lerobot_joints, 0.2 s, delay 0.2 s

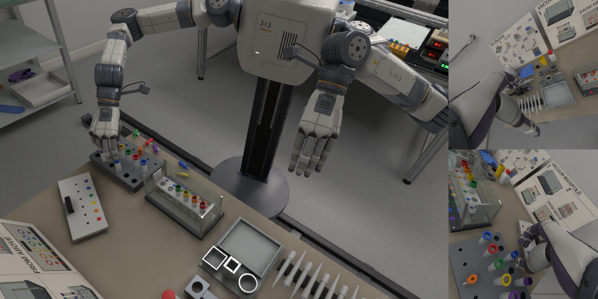R joints 46 67 -52 101 70 -45 6, 588 -331 909, 13 6 -99, 91 40 14, 28, tips 15 26 125, 24 68 125, 7 68 125, -10 40 66, -21 39 60. L joints 87 43 -61 109 63 -98 57, 566 174 1130, 0 0 -100, -100 0 0, 96, tips 15 12 123, 21 -106 124, 4 -106 125, -13 -107 122, -28 -104 102. Torso joints 689. Camera 1085 157 1593, -68 -20 -71, -37 92 9
{"right_j1.pos": 45.7, "right_j2.pos": 67.1, "right_j3.pos": -51.7, "right_j4.pos": 100.8, "right_j5.pos": 69.8, "right_j6.pos": -44.6, "right_j7.pos": 6.0, "right_grip.pos": 29, "right_thumb_x.pos": 14.7, "right_thumb_y.pos": 25.5, "right_thumb_z.pos": 124.6, "right_index_x.pos": 23.8, "right_index_y.pos": 68.1, "right_index_z.pos": 125.3, "right_middle_x.pos": 6.6, "right_middle_y.pos": 68.3, "right_middle_z.pos": 125.5, "right_ring_x.pos": -9.8, "right_ring_y.pos": 40.3, "right_ring_z.pos": 65.9, "right_little_x.pos": -21.3, "right_little_y.pos": 38.8, "right_little_z.pos": 59.5, "left_j1.pos": 86.5, "left_j2.pos": 43.3, "left_j3.pos": -61.1, "left_j4.pos": 109.3, "left_j5.pos": 62.8, "left_j6.pos": -97.7, "left_j7.pos": 56.7, "left_grip.pos": 100, "left_thumb_x.pos": 15.1, "left_thumb_y.pos": 12.0, "left_thumb_z.pos": 123.1, "left_index_x.pos": 21.1, "left_index_y.pos": -105.7, "left_index_z.pos": 124.2, "left_middle_x.pos": 4.0, "left_middle_y.pos": -106.2, "left_middle_z.pos": 125.3, "left_ring_x.pos": -12.5, "left_ring_y.pos": -106.9, "left_ring_z.pos": 121.5, "left_little_x.pos": -28.1, "left_little_y.pos": -104.4, "left_little_z.pos": 102.2, "t1.pos": 689.3}

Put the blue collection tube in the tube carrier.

{"right_j1.pos": 44.2, "right_j2.pos": 66.5, "right_j3.pos": -52.2, "right_j4.pos": 99.7, "right_j5.pos": 68.8, "right_j6.pos": -42.8, "right_j7.pos": 5.7, "right_grip.pos": 17, "right_thumb_x.pos": 14.7, "right_thumb_y.pos": 31.5, "right_thumb_z.pos": 124.6, "right_index_x.pos": 23.8, "right_index_y.pos": 63.1, "right_index_z.pos": 125.3, "right_middle_x.pos": 6.6, "right_middle_y.pos": 63.3, "right_middle_z.pos": 125.5, "right_ring_x.pos": -9.8, "right_ring_y.pos": 40.4, "right_ring_z.pos": 65.7, "right_little_x.pos": -21.1, "right_little_y.pos": 38.8, "right_little_z.pos": 59.6, "left_j1.pos": 86.5, "left_j2.pos": 43.3, "left_j3.pos": -61.1, "left_j4.pos": 109.2, "left_j5.pos": 62.8, "left_j6.pos": -97.7, "left_j7.pos": 56.7, "left_grip.pos": 100, "left_thumb_x.pos": 15.1, "left_thumb_y.pos": 12.0, "left_thumb_z.pos": 123.1, "left_index_x.pos": 21.1, "left_index_y.pos": -105.7, "left_index_z.pos": 124.2, "left_middle_x.pos": 4.0, "left_middle_y.pos": -106.2, "left_middle_z.pos": 125.3, "left_ring_x.pos": -12.5, "left_ring_y.pos": -106.9, "left_ring_z.pos": 121.5, "left_little_x.pos": -28.1, "left_little_y.pos": -104.4, "left_little_z.pos": 102.2, "t1.pos": 689.3}
